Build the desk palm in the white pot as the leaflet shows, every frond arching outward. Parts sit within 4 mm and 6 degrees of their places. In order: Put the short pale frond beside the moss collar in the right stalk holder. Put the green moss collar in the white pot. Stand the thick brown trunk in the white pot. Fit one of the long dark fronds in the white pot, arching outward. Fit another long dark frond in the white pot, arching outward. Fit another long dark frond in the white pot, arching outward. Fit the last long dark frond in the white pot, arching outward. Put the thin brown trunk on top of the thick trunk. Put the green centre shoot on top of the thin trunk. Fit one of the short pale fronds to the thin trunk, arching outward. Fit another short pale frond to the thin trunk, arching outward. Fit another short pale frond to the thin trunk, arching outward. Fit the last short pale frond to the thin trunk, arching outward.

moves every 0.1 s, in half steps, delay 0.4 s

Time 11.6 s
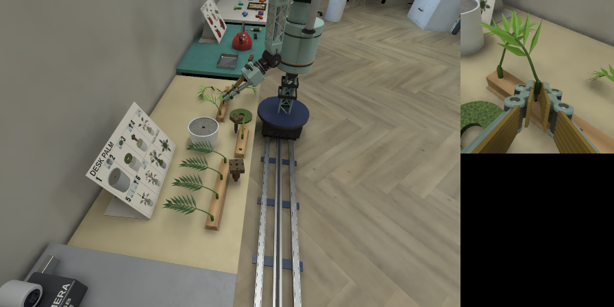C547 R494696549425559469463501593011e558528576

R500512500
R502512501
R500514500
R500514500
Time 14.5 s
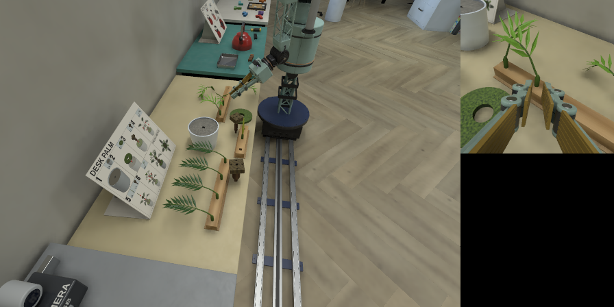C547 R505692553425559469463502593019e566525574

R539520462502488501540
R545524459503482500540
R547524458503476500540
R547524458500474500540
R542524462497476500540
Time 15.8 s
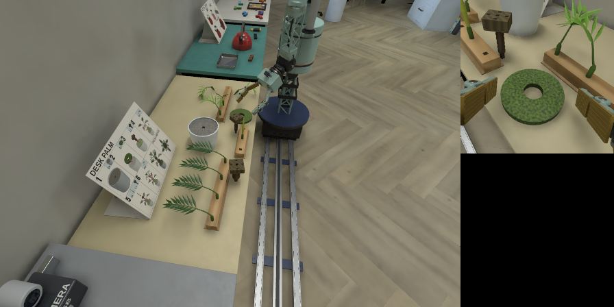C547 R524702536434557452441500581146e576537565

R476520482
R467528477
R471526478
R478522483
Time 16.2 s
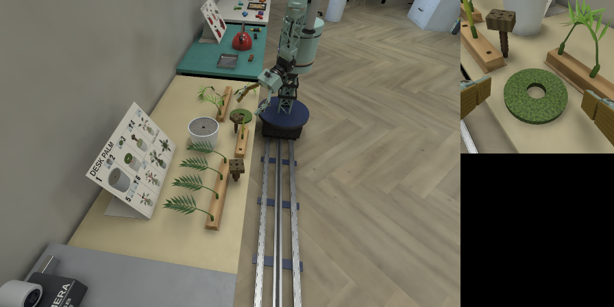C547 R524703535434557451440500580156e576537565

R484514488
R492508494
R495504496
hold
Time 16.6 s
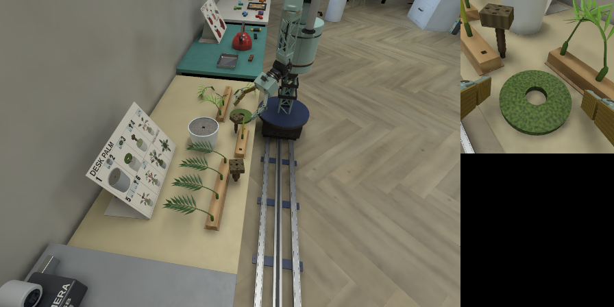C547 R519708531435558451440500580156e571541565

hold
R500500500500500500460
R500500500500500500460
R500500500500500500460
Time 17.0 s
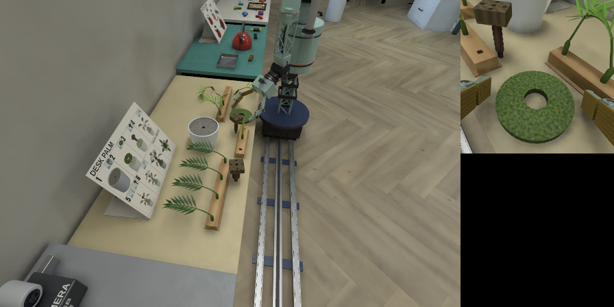C547 R516710529435558451439500580156e569543565

R500500500500500500460
R500500500500500500460
R500500500500500500490
R500500500500500500490
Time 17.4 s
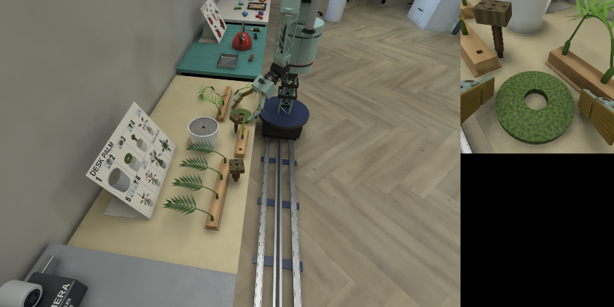C547 R516710529435558451439500580140e569543565

R500494500500500500490
R500488500
R500480500
R500472500
R500464500
R500462500
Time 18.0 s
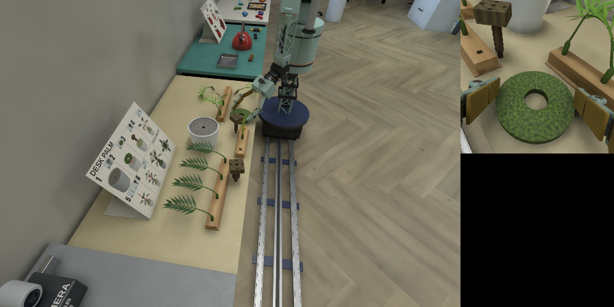C547 R516710529435558450439500580130e569543565

R500474500
hold
hold
hold
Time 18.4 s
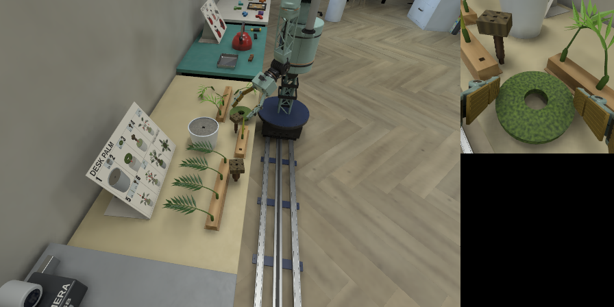C547 R516704529435558450439500579130e569537567

R500482500
R500460500
R500438500
R500426500
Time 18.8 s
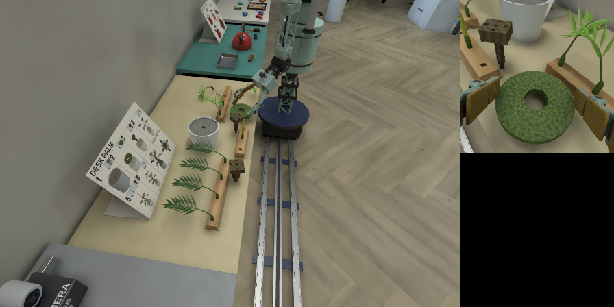C547 R516701529435558451439500580130e570534568

R498412499
R497400498
R490394487
R481394473
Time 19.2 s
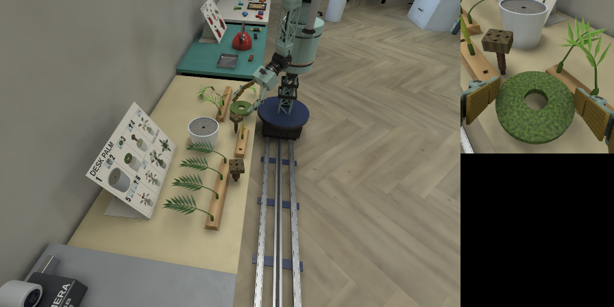C547 R516694529435558450439500579130e571527571

R467404454501498498500
R455416440
R444432429
R437448421498498499500
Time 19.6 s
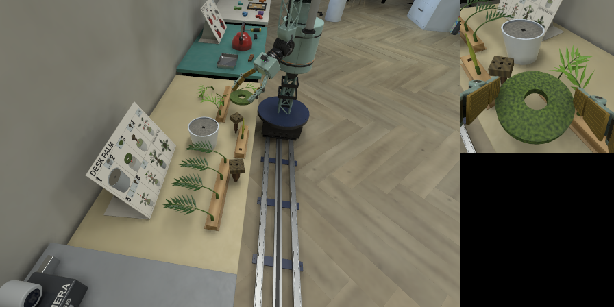C547 R516674528435558450439500579130e574508580

R432470415
R427488414
R426506413497500500500
R429522415
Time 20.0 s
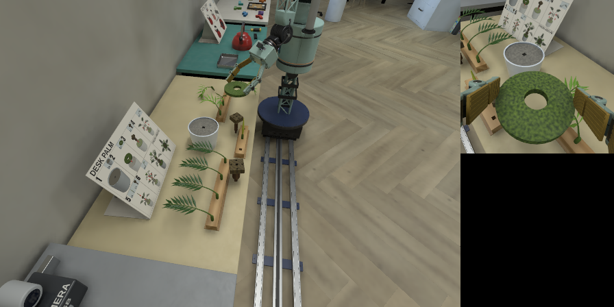C547 R507657517436559451439500579130e574494591

R429534415496502502500
R431542419495502504500
R435546424495502504500
R441550429
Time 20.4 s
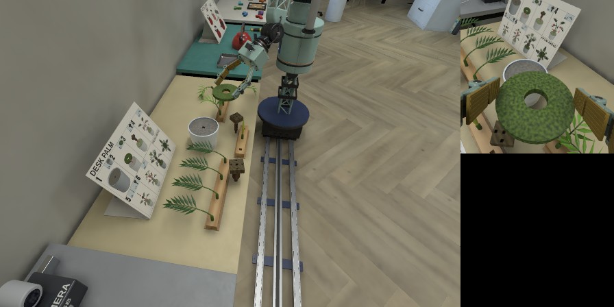C547 R492653499437560451439500579130e568498590

R448548437496500502500
R456548446
R466546459498500503500
R476548472
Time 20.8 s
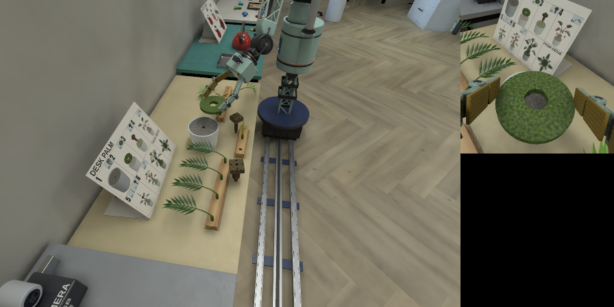C547 R478661483435560453441500581130e561513583

R488546486
R495538496
R499524502
hold
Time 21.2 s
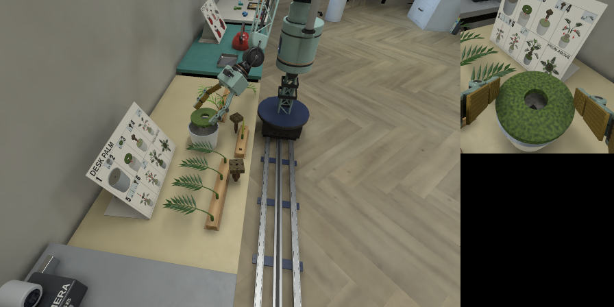C547 R468670471435559453442501582130e556528577

hold
hold
hold
R502504504499500502500
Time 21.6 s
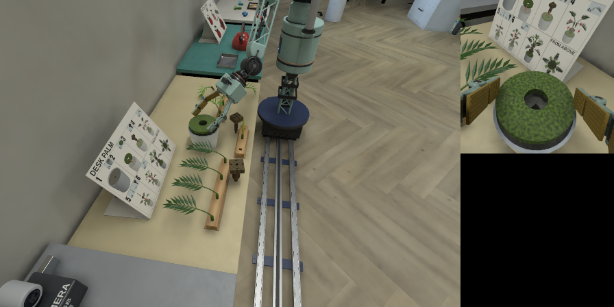C547 R467677469434558452442501581130e555535574

R504506505
R502508504
R500510500
R500512500
R500510500
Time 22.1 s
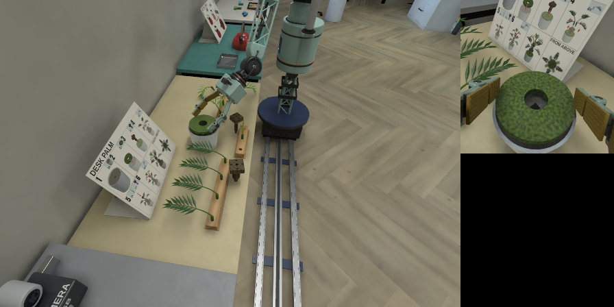C547 R467678469434558452442501581130e554535574

R500508500
R500508500
R500506500
hold
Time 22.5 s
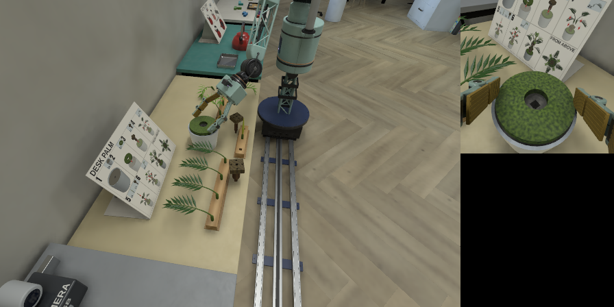C547 R467680470434558452442501581130e554537574

hold
R500500500
hold
hold
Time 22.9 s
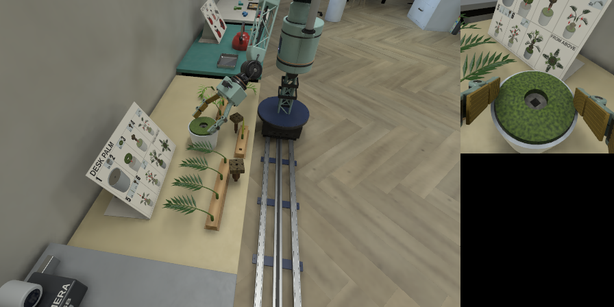C547 R467681470433557452442500581130e554538573

hold
hold
hold
R500500500500500500518
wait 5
R502498501
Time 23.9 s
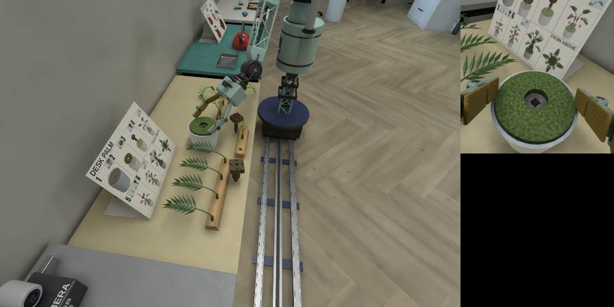C547 R467681470434557452442500581141e554538573

R506494505
R515488509
R525480517
R533474523
R536468528
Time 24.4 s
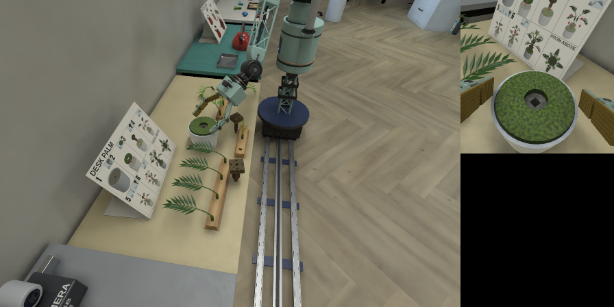C547 R467681470434557452442500581149e554538573

R533470526
R527478518
R515490509
hold
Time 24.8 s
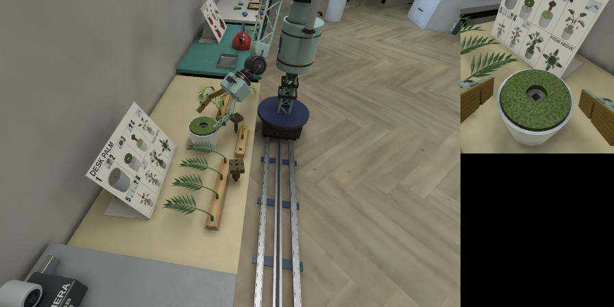C547 R473676474434557452441501581149e557532574

R500500500
hold
hold
B500502500
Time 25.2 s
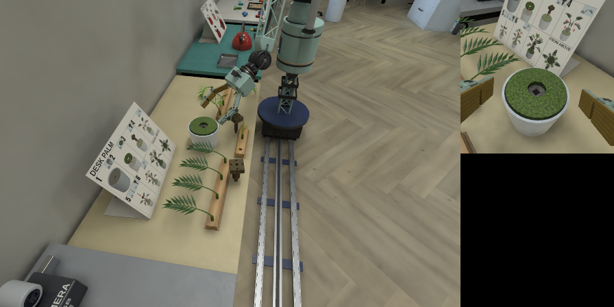C547 R478672477434557452442501581149e560525576

B500507500
B500514500
B500522500
B500530499
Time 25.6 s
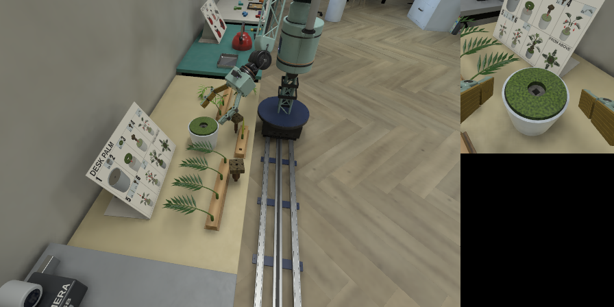C547 R477672477434557452442500581149e560525576

B500538499
B500544499
B499550500
B499555500
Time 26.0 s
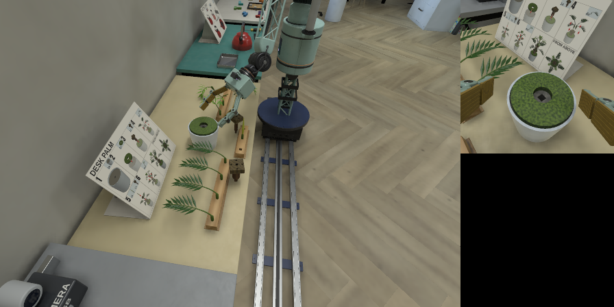C547 R476672471434557452442501581149e559525571

B500560499
B500564499
B499567499
B499570500
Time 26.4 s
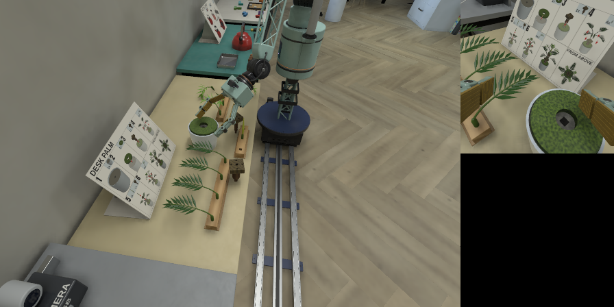C547 R473672452434557452442501581149e557525554

B499571499
B499572499
B500571499
B500570499
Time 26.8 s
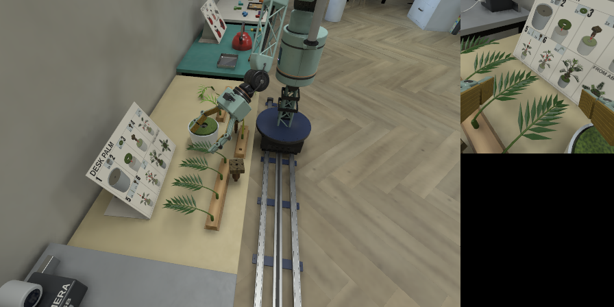C547 R469672426433557452442500581149e553525529

B499567499
B499565499
B499561500
B499556499
